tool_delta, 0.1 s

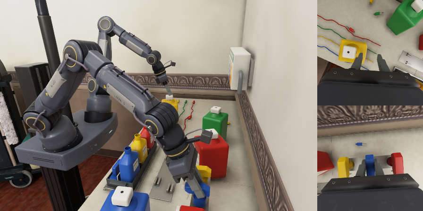R 95 403 414, 44 89 -13, -28 0 -96, 23. L 49 340 1121, 37 93 3, 8 0 -100, 43. Base. Camera 593, -2 35 94, 100 4 0

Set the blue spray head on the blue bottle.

R513500474500500500477 L500500500 B500500500
